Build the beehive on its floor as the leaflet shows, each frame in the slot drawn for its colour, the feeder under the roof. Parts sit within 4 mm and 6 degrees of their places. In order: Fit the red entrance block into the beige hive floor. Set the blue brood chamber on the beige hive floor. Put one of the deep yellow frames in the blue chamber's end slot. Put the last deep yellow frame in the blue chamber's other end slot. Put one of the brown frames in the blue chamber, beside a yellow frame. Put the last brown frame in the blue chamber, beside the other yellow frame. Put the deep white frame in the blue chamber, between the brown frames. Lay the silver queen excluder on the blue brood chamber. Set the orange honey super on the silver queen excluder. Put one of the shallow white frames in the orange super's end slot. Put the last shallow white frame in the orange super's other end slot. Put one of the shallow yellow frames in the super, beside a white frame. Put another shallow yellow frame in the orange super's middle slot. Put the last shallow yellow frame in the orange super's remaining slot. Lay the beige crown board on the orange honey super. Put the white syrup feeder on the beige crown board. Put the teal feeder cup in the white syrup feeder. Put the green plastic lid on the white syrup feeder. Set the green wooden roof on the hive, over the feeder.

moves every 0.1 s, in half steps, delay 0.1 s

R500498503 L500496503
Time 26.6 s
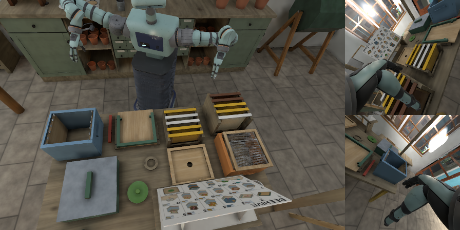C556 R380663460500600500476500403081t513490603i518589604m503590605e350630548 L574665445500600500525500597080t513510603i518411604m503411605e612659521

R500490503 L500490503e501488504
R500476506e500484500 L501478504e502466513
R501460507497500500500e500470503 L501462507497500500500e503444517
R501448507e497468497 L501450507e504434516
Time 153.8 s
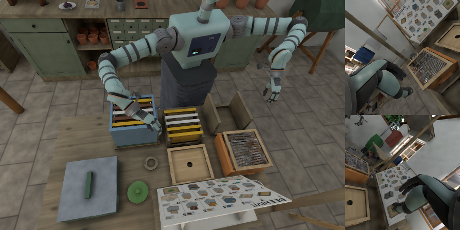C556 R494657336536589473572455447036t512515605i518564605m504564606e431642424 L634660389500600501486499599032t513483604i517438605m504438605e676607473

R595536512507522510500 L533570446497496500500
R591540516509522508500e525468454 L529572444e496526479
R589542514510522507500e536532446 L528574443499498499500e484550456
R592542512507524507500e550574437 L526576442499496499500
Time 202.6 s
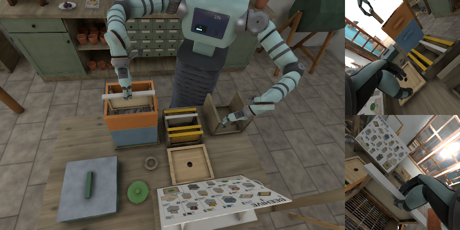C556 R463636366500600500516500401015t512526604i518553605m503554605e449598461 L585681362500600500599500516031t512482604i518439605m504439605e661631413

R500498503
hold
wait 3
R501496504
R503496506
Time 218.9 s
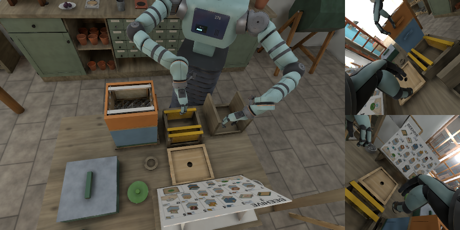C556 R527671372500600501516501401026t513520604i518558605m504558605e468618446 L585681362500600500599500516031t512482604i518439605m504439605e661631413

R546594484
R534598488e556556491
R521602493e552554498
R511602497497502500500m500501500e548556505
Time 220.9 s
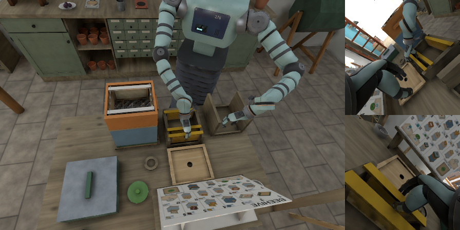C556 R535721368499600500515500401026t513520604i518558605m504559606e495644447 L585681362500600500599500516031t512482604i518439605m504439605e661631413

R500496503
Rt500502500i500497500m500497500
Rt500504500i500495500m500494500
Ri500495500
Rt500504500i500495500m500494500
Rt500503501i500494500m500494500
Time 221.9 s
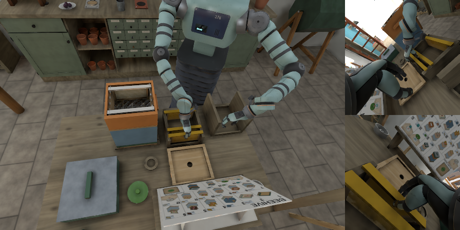C556 R535721368499600500515500401017t513523605i518552605m504553605e495644447 L585681362500600500599500516031t512482604i518439605m504439605e661631413

R499480504t501515495i499491497m500494498
R499460501t501514496i500490497
R499438501e466470489
R499418504e459460488
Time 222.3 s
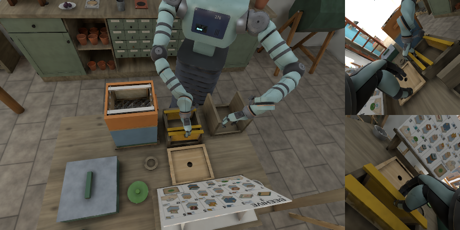C556 R535714368499600500515500401015t513525604i518552605m503552605e490641446 L585681362500600500599500516031t512482604i518439605m504439605e661631413

R499402504e459454488
R500390503e462446488
R500388503501500499500e467444488
R500386503e473440488
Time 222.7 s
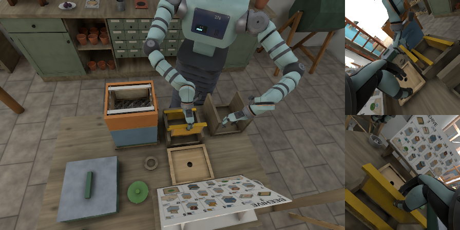C556 R535692368499600500515500401015t513524604i518552605m503552605e481630444 L585681362500600500599500516031t512482604i518439605m504439605e661631413

R500386503e480438489
R499388501e484438490
R497388503e486438492
R496388504e487438493
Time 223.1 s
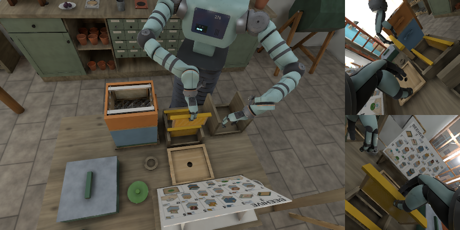C556 R535668368500600500515500401015t513524604i518552605m503552605e476616442 L585681362500600500599500516031t512482604i518439605m504439605e661631413

R489386503e484434499
R479390504
R463394506
R448402508
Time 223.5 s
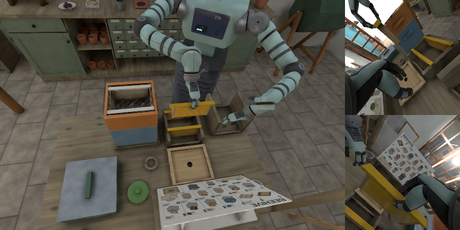C556 R531645369500600500515500401015t513524604i518552605m503552605e471603443 L585681362500600500599500516031t512482604i518439605m504439605e661631413

R429416509
R414432511
R403452511
R395472513
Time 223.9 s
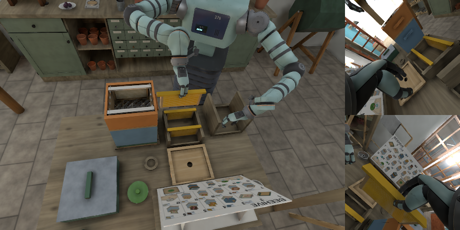C556 R513631370500600500515500401015t513524604i518552605m503552605e461596450 L585681362500600500599500516031t512482604i518439605m504439605e661631413

R394486514
R393496513
R393502513
R395506513
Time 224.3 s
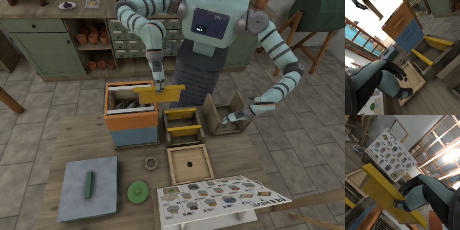C556 R489630372500600500515500401015t513524604i518552605m503552605e450598460 L585681362500600500599500516031t512482604i518439605m504439605e661631413

R398508513
R401508512
R414508511
R432510509
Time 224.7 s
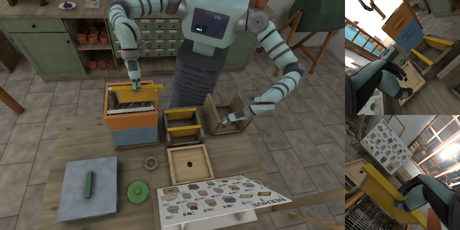C556 R467633374500600500515500401015t513524604i518552605m503552605e444601467 L585681362500600500599500516031t512482604i518439605m504439605e661631413

R458516506
R479518504
R492510503
hold
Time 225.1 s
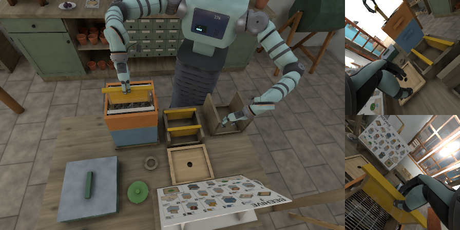C556 R461636375500600500515500401015t513524604i518552605m503552605e443603469 L585681362500600500599500516031t512482604i518439605m504439605e661631413

hold
R504518501
R506544500499500499500
R504562501
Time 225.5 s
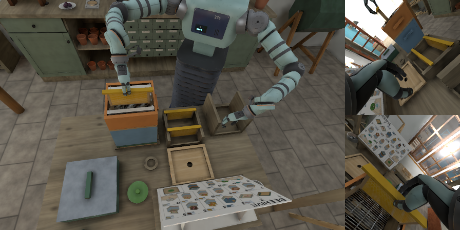C556 R462642374500600500515500401015t513524604i518552605m503552605e443606469 L585681362500600500599500516031t512482604i518439605m504439605e661631413

R501570504
R500566503
R500556503
R501540504
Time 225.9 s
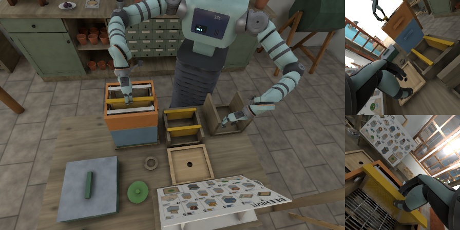C556 R462655374501600500515500401015t513524604i518552605m503552605e443612470 L585681362500600500599500516031t512482604i518439605m504439605e661631413

R501526504
R501512501
R501502501
Rt502515495m500496499
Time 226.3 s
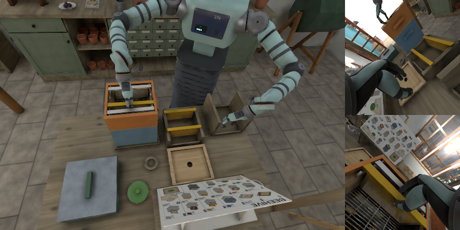C556 R462661374500600499515499401015t513524604i518552605m503552605e444616470 L585681362500600500599500516031t512482604i518439605m504439605e661631413

hold
Rt501511497i499493498m500497499
R500500503t500504499i500498499m500499499
Rt500499500i500501500m500501500
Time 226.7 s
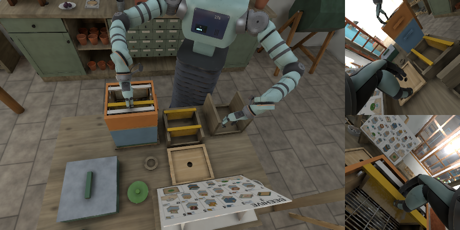C556 R462661374500600499515499401016t513524604i518552605m503552605e444616470 L585681362500600500599500516031t512482604i518439605m504439605e661631413

Rt500499500
Rt500498500i500502500m500502500
R501498501t500498500i500502500m500503500
R501494501t500497500i500504500m500505500
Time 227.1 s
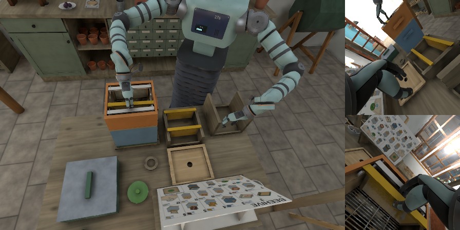C556 R462661374500600499515499401020t513521604i518554605m503553605e444616470 L585681362500600500599500516031t512482604i518439605m504439605e661631413

R500482503i500503500m500505500
R503468503t500499500m500505500
R521462504i500502500m500503500
R544462507m500501500
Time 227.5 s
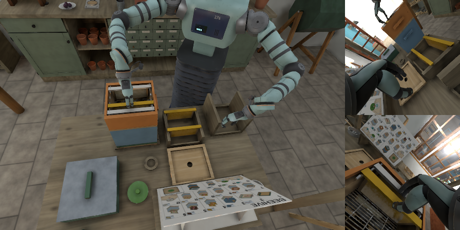C556 R463657374501600500515500401026t513519604i518557605m503558605e443615470 L585681362500600500599500516031t512482604i518439605m504439605e661631413

R569470506
R589484506
R599492507e518490473
R603498509
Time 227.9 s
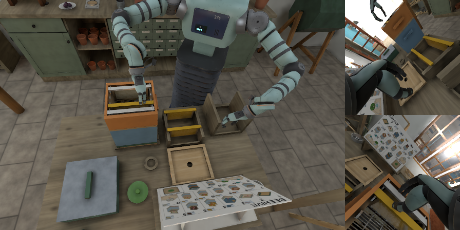C556 R482652376500600500515500401026t513520604i518558605m503559605e446611466 L585681362500600500599500516031t512482604i518439605m504439605e661631413

R603500509
R601504509
R599510510501498499500
R599518510
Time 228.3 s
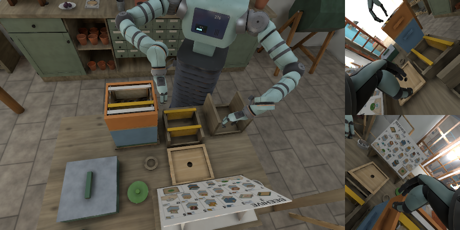C556 R504654377500600500515500401026t513520604i518558605m503559605e453611458 L585681362500600500599500516031t512482604i518439605m504439605e661631413

R595532509
R588544507
R576558508
R567572506
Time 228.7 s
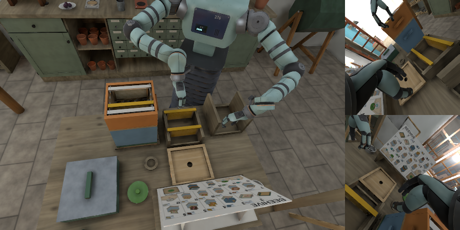C556 R524664378500600501516500401026t513520604i518558605m503559605e463618450 L585681362500600500599500516031t512482604i518439605m504439605e661631413

R552582506
R538590507
R526594505
R514596505
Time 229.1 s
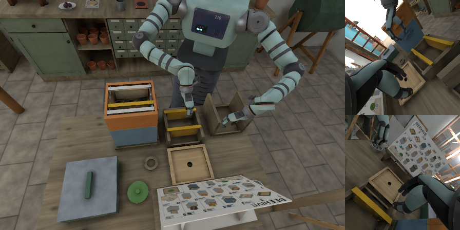C556 R534684379501600501516501401026t513520604i518558605m503559605e472630448 L585681362500600500599500516031t512482604i518439605m504439605e661631413

R504596504e527550510
R499594504499500501500e527544510
R497582503
R497568503
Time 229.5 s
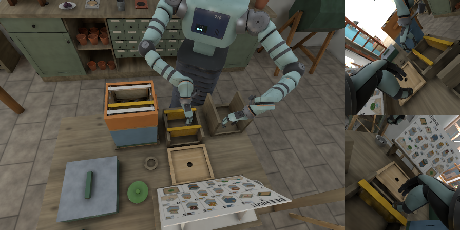C556 R535705379500600501516501401026t513520604i518558605m503559605e478640451 L585681362500600500599500516031t512482604i518439605m504439605e661631413

R497552503
R497538503
R497518503
hold
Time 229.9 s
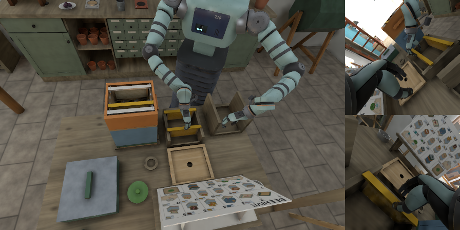C556 R535713379500600500516500401026t513520604i518558605m503559605e481645452 L585681362500600500599500516031t512482604i518439605m504439605e661631413

hold
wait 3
R497496503
hold
hold
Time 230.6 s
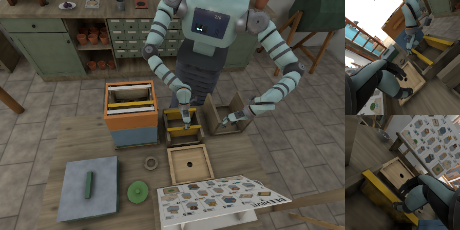C556 R534714379500600500516500401026t513520604i518558605m503559605e480645452 L585681362500600500599500516031t512482604i518439605m504439605e661631413

R499498501
hold
R499494501
R499482501
R499474501
R499492501
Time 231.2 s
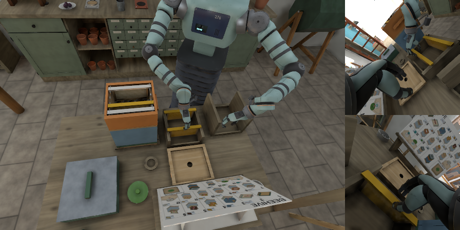C556 R534712379500600500516500401026t513520604i518558605m503559605e479644452 L585681362500600500599500516031t512482604i518439605m504439605e661631413

R500514503
R500514503
hold
hold
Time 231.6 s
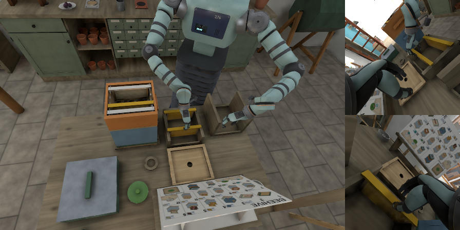C556 R534713379500600500516500401026t513520604i518558605m503559605e481645452 L585681362500600500599500516031t512482604i518439605m504439605e661631413

hold
R499514501
R497532500
R499532501
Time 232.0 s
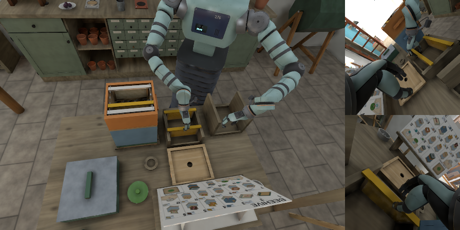C556 R534717379500600500516500401026t513520604i518558605m503559605e482647453 L585681362500600500599500516031t512482604i518439605m504439605e661631413

R499524504
R499512504
hold
hold
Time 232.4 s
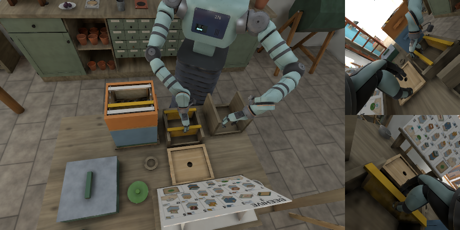C556 R534721379500600500516500401026t513520604i518558605m503559605e484648453 L585681362500600500599500516031t512482604i518439605m504439605e661631413

Rt500503500i500497500m500498500
Rt500505500i500495500m500496500
Ri500495500m500496500
Rt500504500m500496500
Rt500504500i499500500m500495500
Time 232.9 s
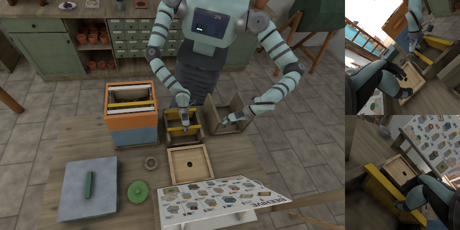C556 R534721379500600500516500401018t513524605i518555606m503554605e484648453 L585681362500600500599500516031t512482604i518439605m504439605e661631413

Rt500499500i500501500
Rt500504499i500495499m500499500
Rt501510497i500491498m501498499
R497494503t501516495i499489497m501497498
R499480501m500496498e493488493
R499460501i499490497m500495498e484480490
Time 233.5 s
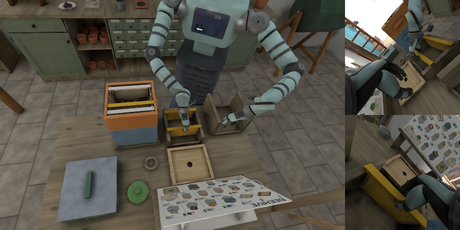C556 R534720379500600500516500401016t513525604i518553605m504554605e483647453 L585681362500600500599500516031t512482604i518439605m504439605e661631413

R500438503t502514496e474474492
R500418503e470464490
R497404503e470456488
R499392501e470448485
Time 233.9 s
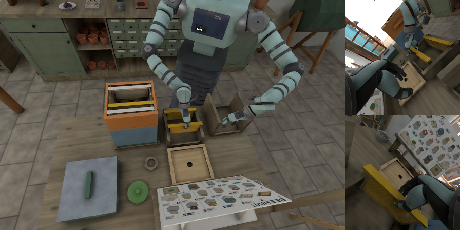C556 R534706379500600500516500401015t513525604i517553606m503553605e477640451 L585681362500600500599500516031t512482604i518439605m504439605e661631413

R500390503e473444485
R500388503e479442485
R500386503e481440485
R499388501e484438485
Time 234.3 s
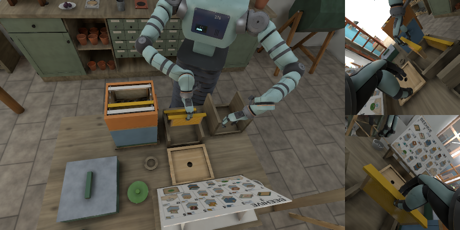C556 R534682379500600500516500401015t513525604i517553606m503553605e471628448 L585681362500600500599500516031t512482604i518439605m504439605e661631413

R497388503e487436487
R496386504e490434490
R489388503e484432496
R477392503
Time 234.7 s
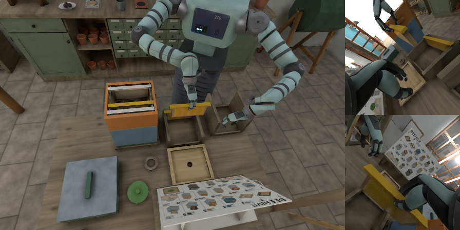C556 R533659379500600500516500401015t513525604i517553606m503553605e468613446 L585681362500600500599500516031t512482604i518439605m504439605e661631413

R463396506
R449400506
R431416508
R414432511
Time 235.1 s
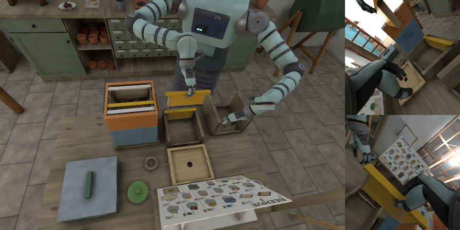C556 R526640379500600500516500401015t513525604i517553606m503553605e463603448 L585681362500600500599500516031t512482604i518439605m504439605e661631413

R403452511
R395470510
R393488510
R394496511
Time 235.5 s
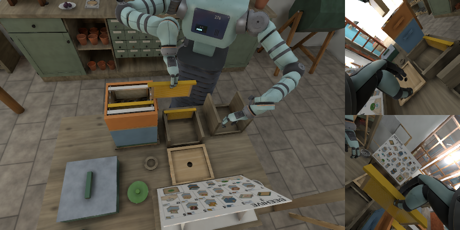C556 R503629381500600500516500401015t513525604i517553606m503553605e449599461 L585681362500600500599500516031t512482604i518439605m504439605e661631413

R391502511
R394506511
R398508510
R403508511
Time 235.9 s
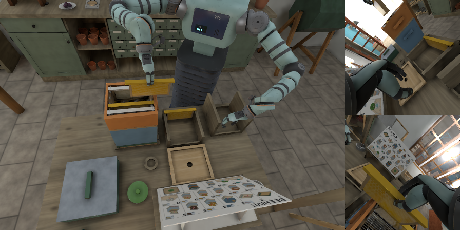C556 R479631383500600500516500401015t513525604i517553606m503553605e441602472 L585681362500600500599500516031t512482604i518439605m504439605e661631413

R415510509
R432510506
R458514506
R479516504
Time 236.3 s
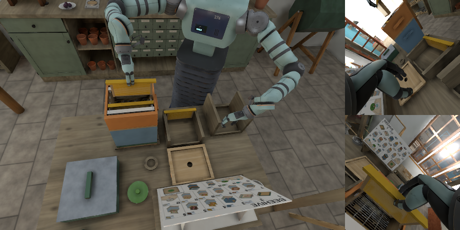C556 R463633384500600500516500401015t513525604i517553606m503553605e439604476 L585681362500600500599500516031t512482604i518439605m504439605e661631413

R492510503
hold
hold
hold
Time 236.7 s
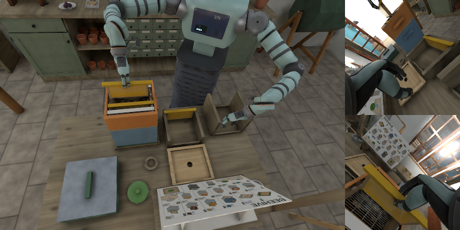C556 R460636384500600500516500401015t513525604i517553606m503553605e438605477 L585681362500600500599500516031t512482604i518439605m504439605e661631413

hold
hold
R503496503
hold
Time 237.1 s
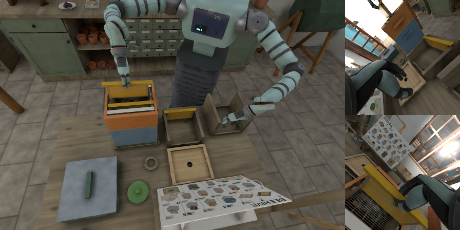C556 R460636384500600500516500401015t513525604i517553606m503553605e438605477 L585681362500600500599500516031t512482604i518439605m504439605e661631413

R503496503
hold
hold
R501518501499500499500
R503544500497500497500
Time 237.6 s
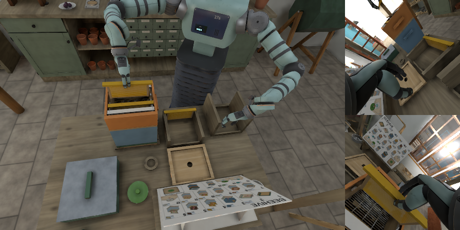C556 R460637384500600500516500401015t513525604i517553606m503553605e438606478 L585681362500600500599500516031t512482604i518439605m504439605e661631413

R503560500497500497500
R501570501
R500566503
R501554504
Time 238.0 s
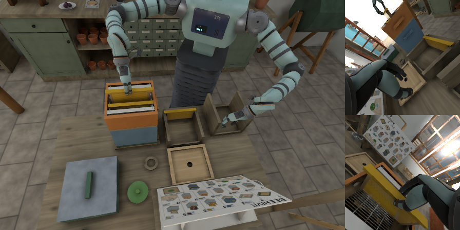C556 R460650384502600499516499401015t513525604i517553606m503553605e438613478 L585681362500600500599500516031t512482604i518439605m504439605e661631413

R503540503
R501528504
R500514503
hold
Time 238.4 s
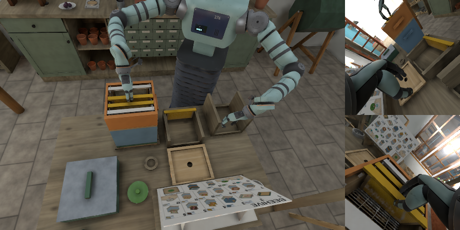C556 R461661384502600499516498401015t513525604i517553606m503553605e439618479 L585681362500600500599500516031t512482604i518439605m504439605e661631413

hold
hold
hold
hold
hold
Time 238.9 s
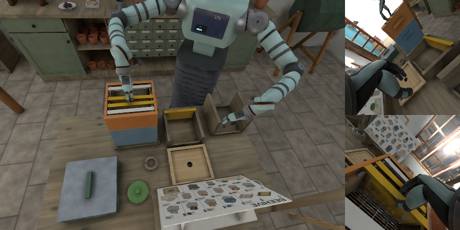C556 R461661384502600499516498401015t513525604i517553606m504553605e439618479 L585681362500600500599500516031t512482604i518439605m504439605e661631413

hold
R500500500t501507498i500495498m500498499
Rt500499500i500499500m500499500
R500500503i500501500m500501500
R500498503t500499500i500502500m500503500
R500496503t500499500i500503500m500504500
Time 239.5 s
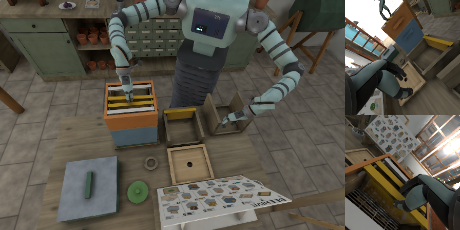C556 R461661384502600498516498401018t513523605i517554606m504553605e439618479 L585681362500600500599500516031t512482604i518439605m504439605e661631413

R501492501t500498500i500503500m500504500
R501480501t500497500i500503500m500505501
R503468503t500498500m500503500
R514456508i500502500
